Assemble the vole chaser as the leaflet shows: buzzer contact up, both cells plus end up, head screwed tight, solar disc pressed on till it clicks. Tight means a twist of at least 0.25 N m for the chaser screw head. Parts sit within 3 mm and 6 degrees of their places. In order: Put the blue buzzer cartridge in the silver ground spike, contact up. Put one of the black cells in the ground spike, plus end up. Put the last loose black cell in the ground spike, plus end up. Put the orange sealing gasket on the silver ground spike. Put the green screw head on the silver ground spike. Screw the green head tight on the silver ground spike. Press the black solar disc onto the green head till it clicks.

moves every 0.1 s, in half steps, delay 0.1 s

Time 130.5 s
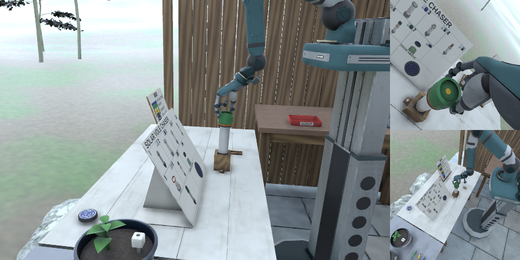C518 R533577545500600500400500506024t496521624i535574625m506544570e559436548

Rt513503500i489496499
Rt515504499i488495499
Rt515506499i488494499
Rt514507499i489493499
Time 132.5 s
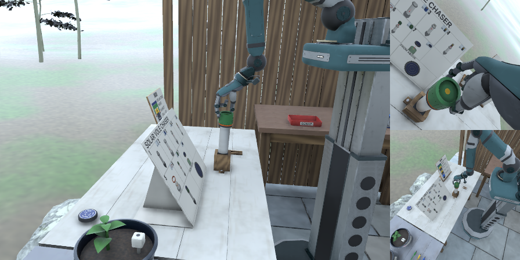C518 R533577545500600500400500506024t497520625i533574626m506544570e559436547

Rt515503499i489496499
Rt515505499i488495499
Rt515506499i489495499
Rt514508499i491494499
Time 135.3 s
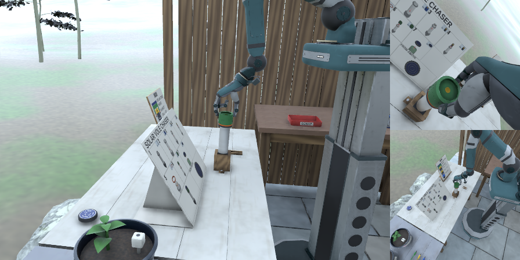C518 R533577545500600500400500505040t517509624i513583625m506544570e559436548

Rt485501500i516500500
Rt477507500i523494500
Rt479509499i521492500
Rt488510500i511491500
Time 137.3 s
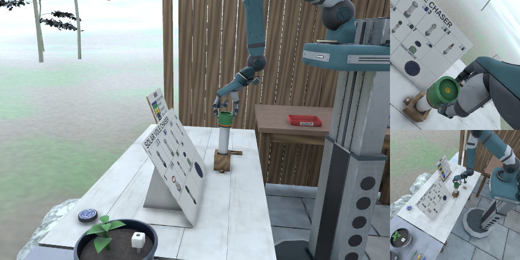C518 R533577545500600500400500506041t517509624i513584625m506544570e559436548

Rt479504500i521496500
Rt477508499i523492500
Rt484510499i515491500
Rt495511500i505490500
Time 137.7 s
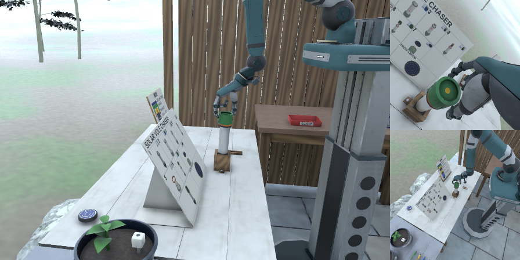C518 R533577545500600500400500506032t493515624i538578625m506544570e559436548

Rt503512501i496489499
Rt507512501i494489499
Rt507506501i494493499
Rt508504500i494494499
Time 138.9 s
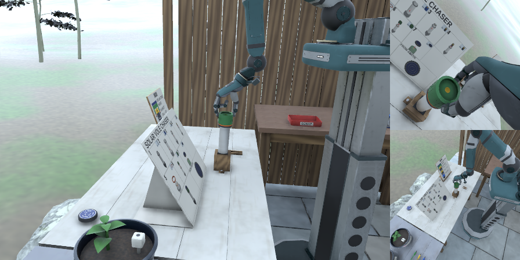C518 R533577545500600500400500506033t514513625i514577625m506544570e559437548

Rt504495499i498508500
Rt501496499i500508500
R500500500t493498500i508504500
Rt482502500i518498500
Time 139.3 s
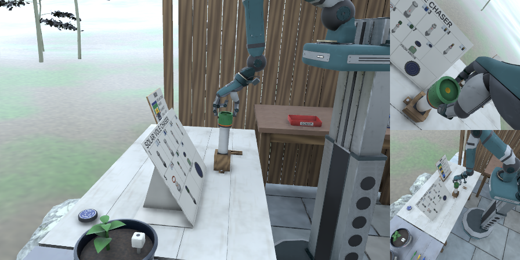C518 R533577545500600500400500506041t516509624i515585625m506544570e559436548

Rt476507500i523493500
Rt480510500i519491500
Rt491510500i509491500
Rt501512501i499490500
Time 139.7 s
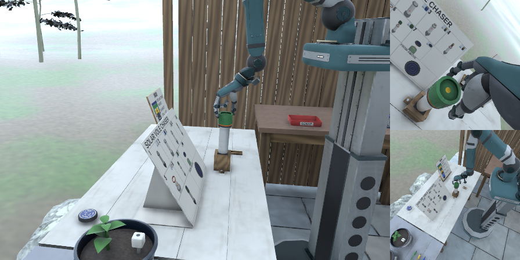C518 R533577545500600500400500506029t491517624i539577625m506544570e559437548

Rt506512501i494488499
Rt508508501i494491499
Rt508505501i494493499
Rt510503501i493494499
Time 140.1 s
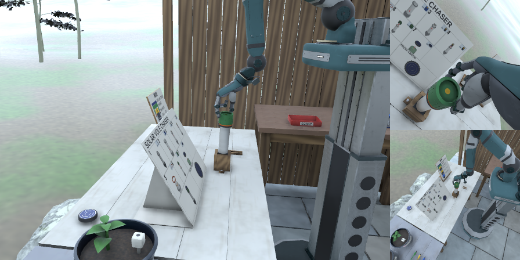C518 R533577545500600500400500506022t495522624i536574626m506544570e559437548

Rt511503500i491495499
Rt513503499i489496498
Rt515503499i488496499
Rt516504499i488495499
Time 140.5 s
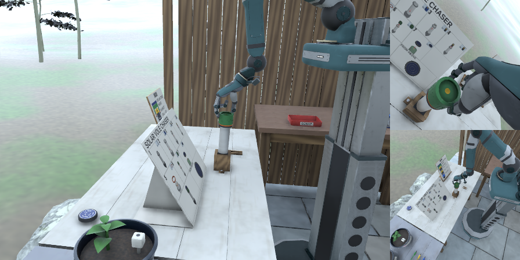C518 R533577545500600500400500505028t502518624i526577625m506544570e559437547

Rt517505499i490495499
Rt517506500i492494500
Rt513506500i496495500
Rt510502500i497501500
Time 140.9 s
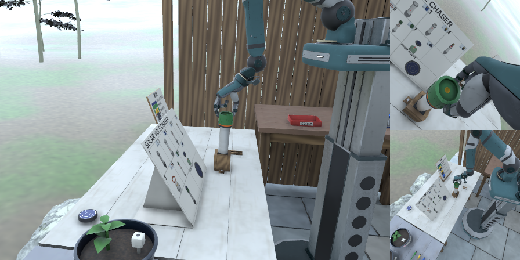C518 R533577545500600500400500505031t510514624i514577625m506544570e559437547

Rt508496500i498507500
Rt508494500i498508500
Rt505496500i500506500
Rt501498500i501503500
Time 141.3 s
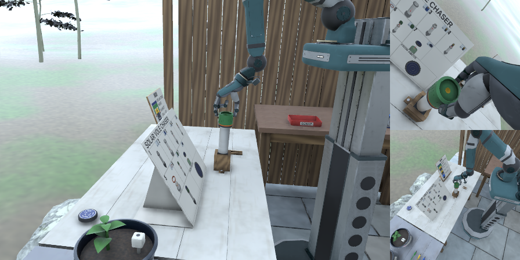C518 R533577545500600500400500505041t517508624i513584625m506544570e559437547

Ri502501500
Rt498500500i502501500
Rt500501500i500499500
Rt499500501i501500500m500500503
Rm500499504
Rt499496500i501505500
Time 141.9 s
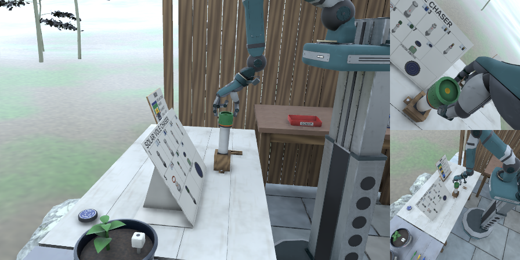C518 R533577545500600500400500506042t516507624i515585625m506544573e559437548

R499500498503496501500t499496500
R500502496506490499500
R501504493511484499500
R503504492513480500500
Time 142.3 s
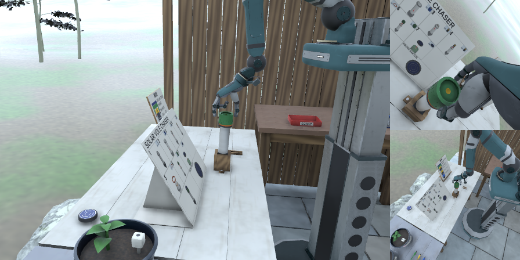C518 R533578545500600504400500499048t515504624i515590625m506543574e559437547

R503504492513480500500
R503504492512482501500
R501502493509486500500
R500500496504490500500
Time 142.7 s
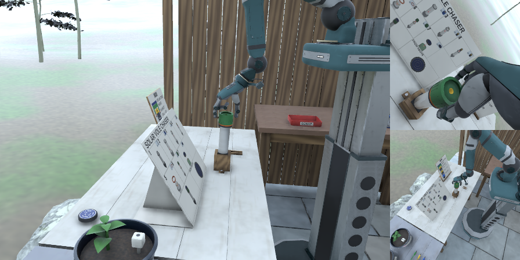C518 R533578543498599513401500485048t515503624i515590625m506543574e558438545

R498500496503494501500
hold
hold
R500500500500500500500t500504500i500495500
Rt500512500i500488500
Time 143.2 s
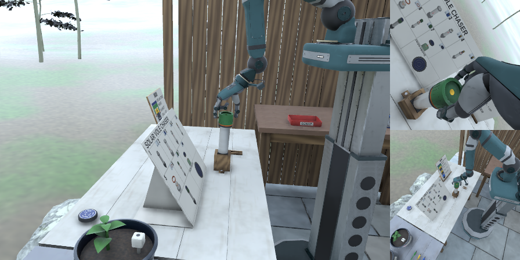C518 R533578543498599514402500483048t515504624i515590625m506543574e558438544

Ri500488500
Rt500511500i500488500
Rt500502500i500497500
Rt501512499i501488499m500500498
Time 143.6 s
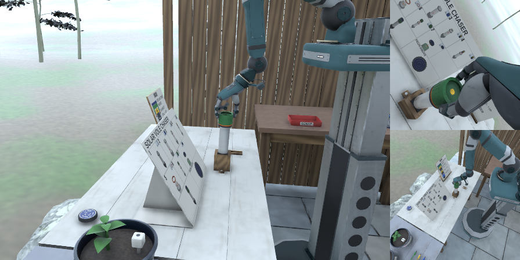C518 R533578543498599514402500483034t515512625i515579626m506543573e558438544

Rt502523496i502478495m500500497
Rt503527495i503475494m500500497
Rt503530494i503471493m500500497
Rm500500497
Rm500500497
Rm500500497
hold
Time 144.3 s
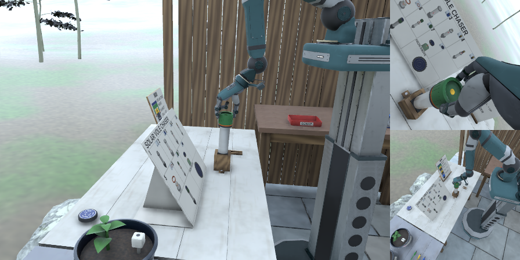C518 R533579543497599514402500482033t514513625i515578625m506543567e558438544

Rm500500497
hold
R501498502m500500497
hold
R501496502
Rm500501499
hold
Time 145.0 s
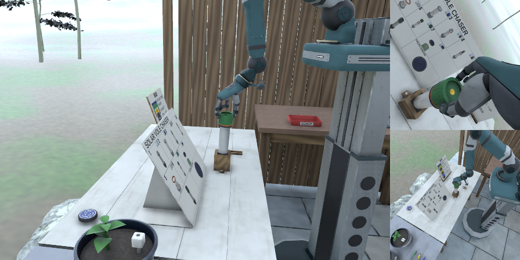C518 R533578543498599514402500482034t514513625i515578625m506544563e558438544

hold
R499498503498502501500
R500498504496506500500
R499498507493510499500
R497498508493514499500
R496498511491516500500
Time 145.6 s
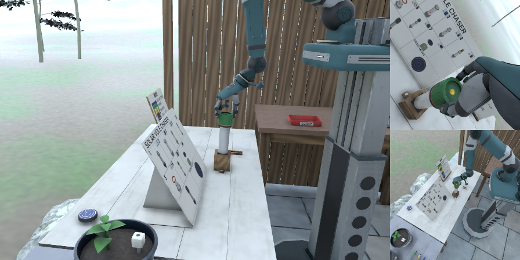C518 R533579544499599511401500488034t513513624i516578625m506544563e558438545

R498498510491516500500
R499498512491516500500t507529494i502472493m500501499
R499496512491516500500
R500498509489518501500
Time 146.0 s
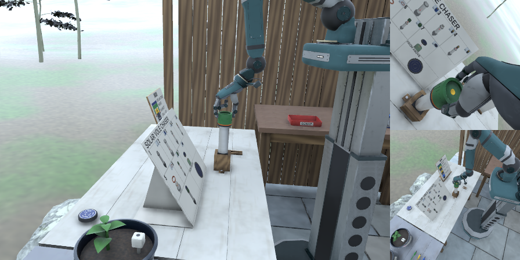C518 R532579545500600504400500499034t511513624i516578625m506545563e558438547

R502498508489518501500t509529494
R502496508489516501500
R502496508489516501500t511529494
R502496510489518501500
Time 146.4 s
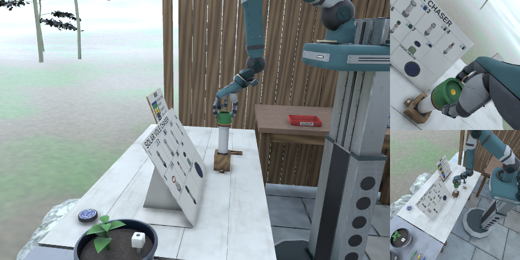C518 R532579545499600497400500510034t510513624i516578625m506545562e558438548

R502498510489518501500
R502498510490516502500t513529494
R502496510492516502500
R503498512492514502500t515529494
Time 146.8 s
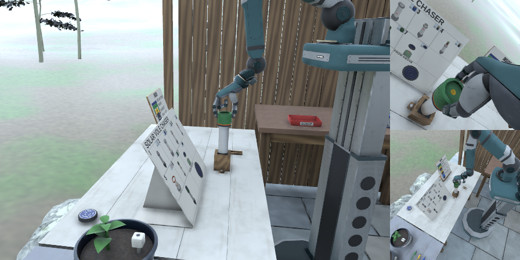C518 R532579545498599490402500520033t509514624i517578625m506545562e558439548

R503498512494510501500
Rt517529494
hold
Rt518529494
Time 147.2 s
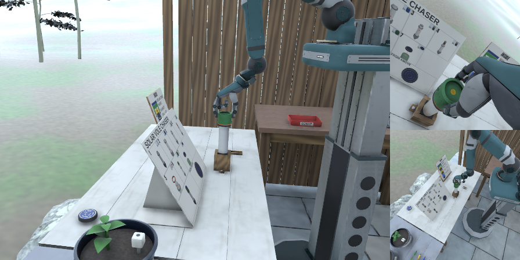C518 R532579544497599487403500524033t508514624i517579626m506545562e558439548

hold
Rt512523497i500479496
Rt505508500i499493499
Rt500499500i500501500
Rt500497500i500503500
R501498511498504501500t501495500i500504500
R501498506t504488500i499511500m500499505
Rt506490500m500498507
